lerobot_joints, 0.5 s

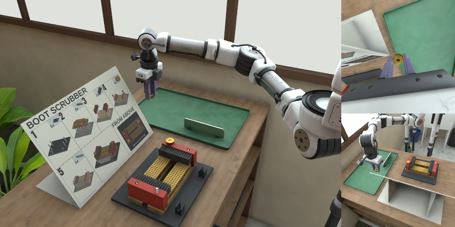R joints 41 101 -85 71 -81 98 28, 854 -56 143, 1 0 -100, 4 -100 0, 26. Torso joints 592. Base. Camera 203 733 729, 48 -68 -55, -82 -57 -2
{"j1.pos": 41.2, "j2.pos": 101.3, "j3.pos": -84.6, "j4.pos": 70.6, "j5.pos": -81.4, "j6.pos": 98.1, "j7.pos": 28.0, "grip.pos": 24, "t1.pos": 591.9, "forward.pos": 0.0, "left.pos": 0.0, "turn_left.pos": 0.0}

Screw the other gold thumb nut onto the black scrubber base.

{"j1.pos": 51.7, "j2.pos": 102.7, "j3.pos": -77.0, "j4.pos": 97.6, "j5.pos": -75.6, "j6.pos": 100.8, "j7.pos": 27.8, "grip.pos": 0, "t1.pos": 591.8, "forward.pos": -0.2, "left.pos": 0.2, "turn_left.pos": 0.0}
